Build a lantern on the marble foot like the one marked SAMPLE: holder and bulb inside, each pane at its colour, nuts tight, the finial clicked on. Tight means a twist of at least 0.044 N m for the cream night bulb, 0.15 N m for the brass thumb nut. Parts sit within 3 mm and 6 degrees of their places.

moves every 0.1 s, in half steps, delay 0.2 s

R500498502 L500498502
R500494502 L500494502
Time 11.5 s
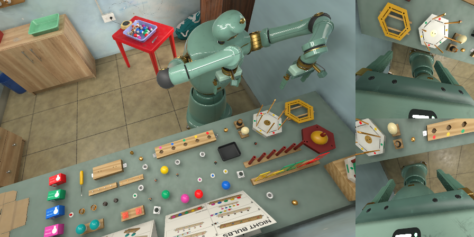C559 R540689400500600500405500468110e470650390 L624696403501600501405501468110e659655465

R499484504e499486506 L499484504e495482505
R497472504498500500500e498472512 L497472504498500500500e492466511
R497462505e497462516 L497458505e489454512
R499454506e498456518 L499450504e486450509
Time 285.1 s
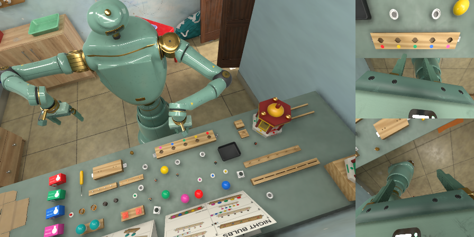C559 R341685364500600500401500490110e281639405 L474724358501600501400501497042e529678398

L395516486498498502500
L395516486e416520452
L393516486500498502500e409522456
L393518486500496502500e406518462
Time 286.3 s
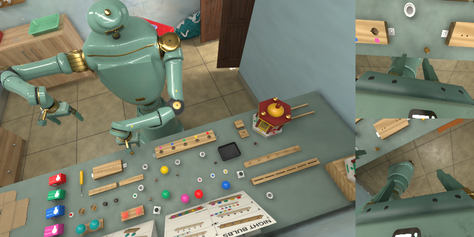C559 R341685364500600500401500490110e281639405 L405740347502600501400502491042e467689378

L490516498
hold
hold
hold
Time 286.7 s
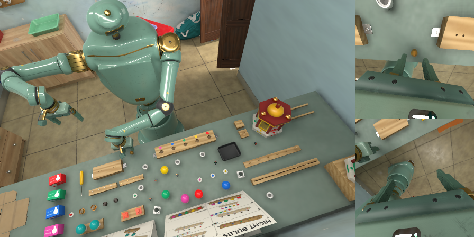C559 R341685364500600500401500490110e281639405 L398748345502600501400502490042e461691380

hold
L502514502
L502530502
L502534502
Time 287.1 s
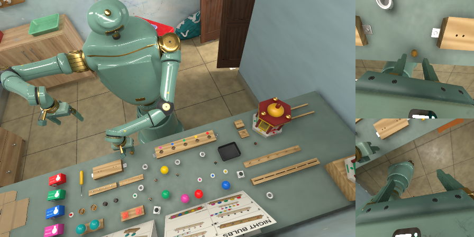C559 R341685364500600500401500490110e281639405 L398750345501600500400501490042e461692380

L502534502
L500534500
L500532500
L502520500
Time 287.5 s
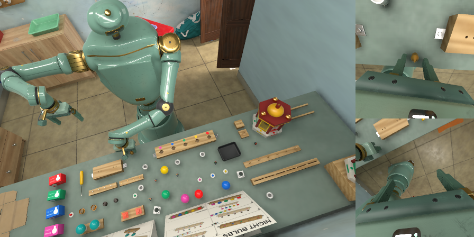C559 R341685364500600500401500490110e281639405 L398758346501600500400501490042e459695382

hold
hold
hold
hold
L500500500500500500460
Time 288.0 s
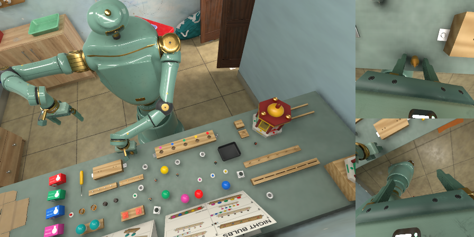C559 R341685364500600500401500490110e281639405 L398760346501600500400501490042e459695383

L500500500500500500460
L500498502500500500467
hold
L504492501
L512462502
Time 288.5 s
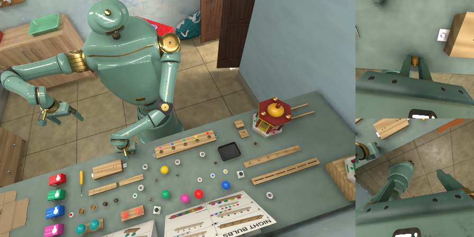C559 R341685364500600500401500490110e281639405 L398760346501600500400501490019e459695383

L524426503
L538406506500500500500
L547406508
L561416511
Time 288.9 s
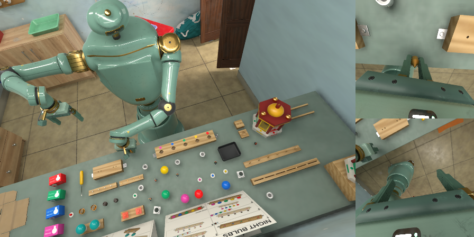C559 R341685364500600500401500490110e281639405 L402749346501600499400501490019e468692380

L573430513
L589452514
L601472517
L605478516
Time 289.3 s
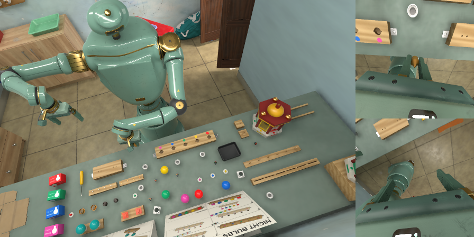C559 R341685364500600500401500490110e281639405 L416732349500600499400500490019e486685377

L607480516e598488529
L607480518e593490536
L607480518
L607482518
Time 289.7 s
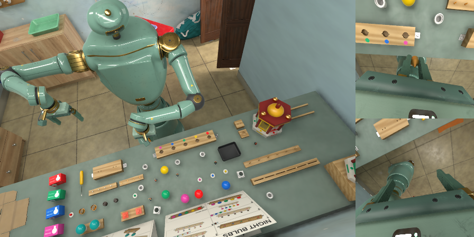C559 R341685364500600500401500490110e281639405 L439728353500600500400500490019e507682383

L607480518
L607480518e578482559
L607480516e574484567
L607482518e568478567
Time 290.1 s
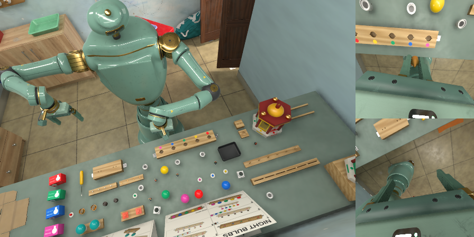C559 R341685364500600500401500490110e281639405 L462724357500600500400500490019e526678395

L607480518e563474570
L605480518
L605480516
L605480518
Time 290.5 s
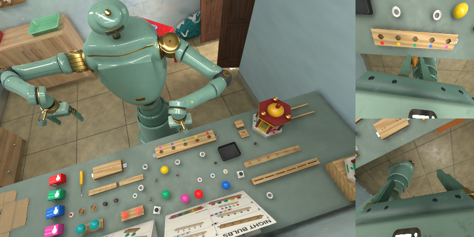C559 R341685364500600500401500490110e281639405 L485719361500600501400500490019e540673411

L607480518
L607480518
L605480516
L603480515
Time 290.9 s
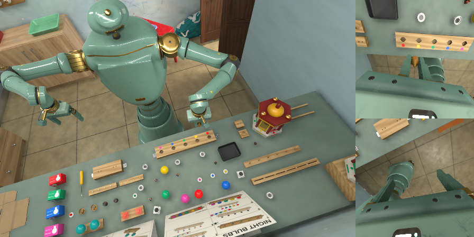C559 R341685364500600500401500490110e281639405 L509715365500600501400500490019e548665427

L603480517
L605480518
L603480517
L603480517
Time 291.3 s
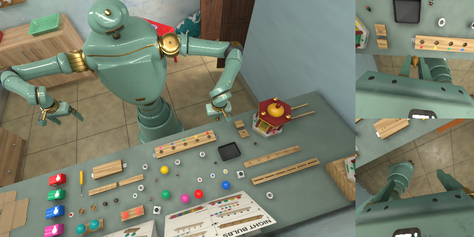C559 R341685364500600500401500490110e281639405 L529712368500600501400500490019e551659437

L603480517
L605480518
L605480516
L603480517
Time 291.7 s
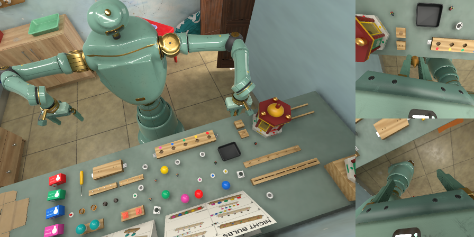C559 R341685364500600500401500490110e281639405 L555707373500600501401500490019e552653445

L603480517
L603482515
L605482516
L605482514
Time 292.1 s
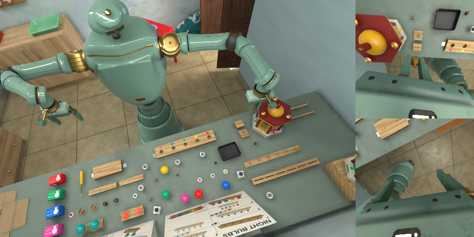C559 R341685364500600500401500490110e281639405 L578702377499600501401499490019e551654443

L601484515
L583504513
L560520508
L532518503
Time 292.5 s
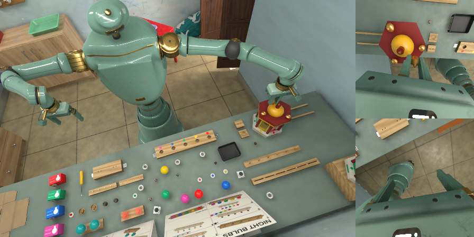C559 R341685364500600500401500490110e281639405 L600699381499600501401499490019e549657428

hold
hold
hold
hold
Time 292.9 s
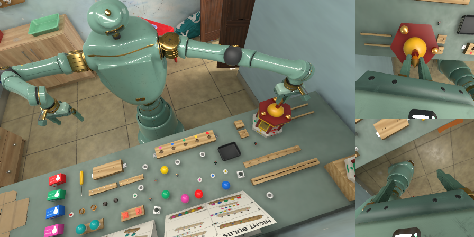C559 R341685364500600500401500490110e281639405 L606702382500600501400500490019e548657424

hold
hold
L498498498
hold
hold
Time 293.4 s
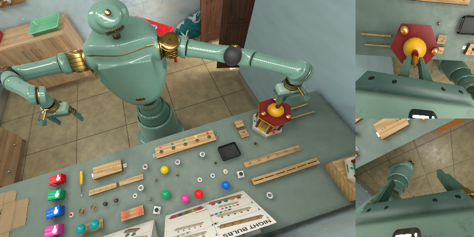C559 R341685364500600500401500490110e281639405 L606702381501600501401501490019e548657424

hold
L500502500
L500506500
L500512500
L500514500
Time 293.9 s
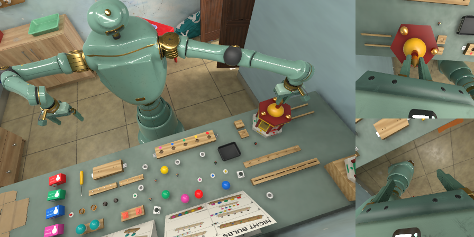C559 R341685364500600500401500490110e281639405 L606702381501600501401501490019e548657423

L500514500
L500512502
L500508500
L500502500
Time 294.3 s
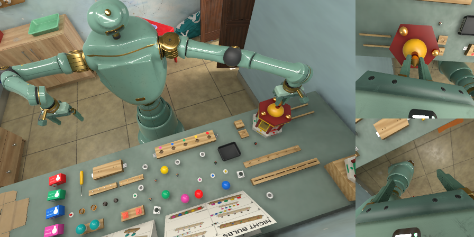C559 R341685364500600500401500490110e281639405 L606706381501600501401501490019e548658424

hold
hold
L500504500
L500510500
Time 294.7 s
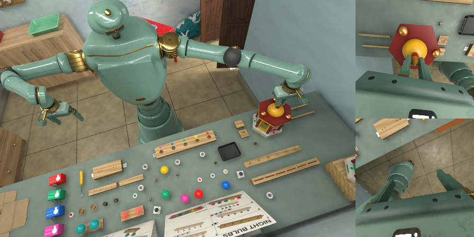C559 R341685364500600500401500490110e281639405 L606706381501600501401501490019e548658424

L500514500
L500518500
L500520500
hold
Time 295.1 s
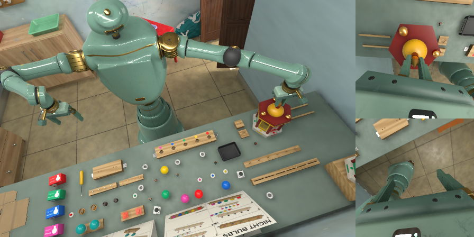C559 R341685364500600500401500490110e281639405 L606707381501600501401501490019e548658424

L500512500
L500504500
L498498500
L498492500
L498490500
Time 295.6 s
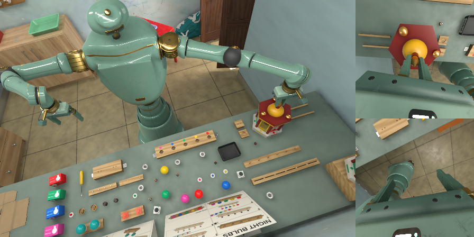C559 R341685364500600500401500490110e281639405 L606707381501600501401501490019e548658424

hold
hold
L498490500498500500540
hold
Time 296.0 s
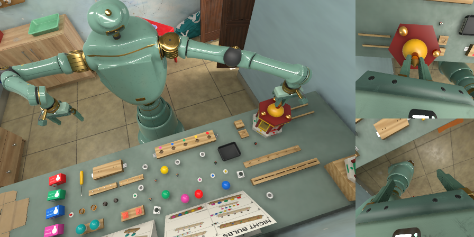C559 R341685364500600500401500490110e281639405 L606707381501600502401501490019e548658424

hold
hold
L502486502
L500460502
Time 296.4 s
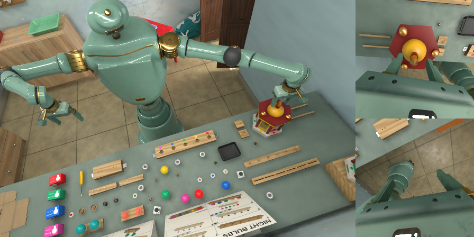C559 R341685364500600500401500490110e281639405 L606705381501600501401501490059e548658424

L495440503
L489432504
L473444511
L447464520
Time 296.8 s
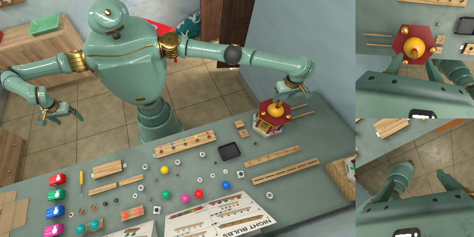C559 R341685364500600500401500490110e281639405 L605694381501600501401501490059e548654424

L427480528
L414486531
L408490532
L408492532e495452581
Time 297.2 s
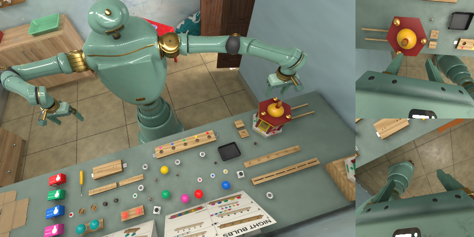C559 R341685364500600500401500490110e281639405 L593689385502600501401502490059e551653439

L421496526
L456500515
L487502505501500504500
L500500500
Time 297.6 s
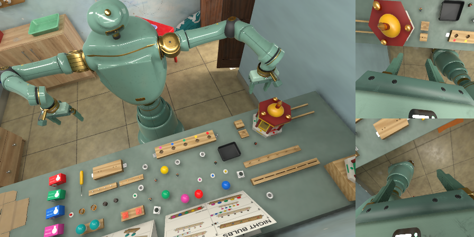C559 R341685364500600500401500490110e281639405 L575687391502600501401502490059e550643458

hold
hold
hold
hold
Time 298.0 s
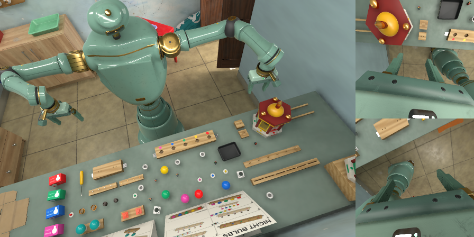C559 R341685364500600500401500490110e281639405 L575687391501600501401501490059e550643458

hold
hold
hold
hold
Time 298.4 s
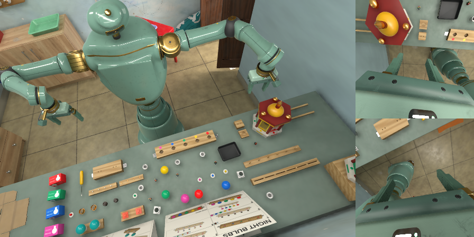C559 R341685364500600500401500490110e281639405 L575687391500600501401500490059e550643458

hold
hold
hold
hold
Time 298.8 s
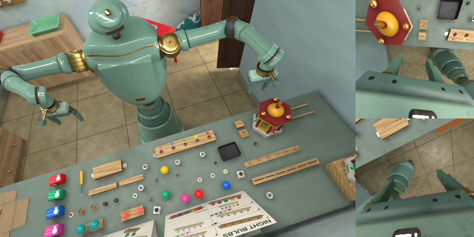C559 R341685364500600500401500490110e281639405 L575687391500600501401500490059e550643458

done
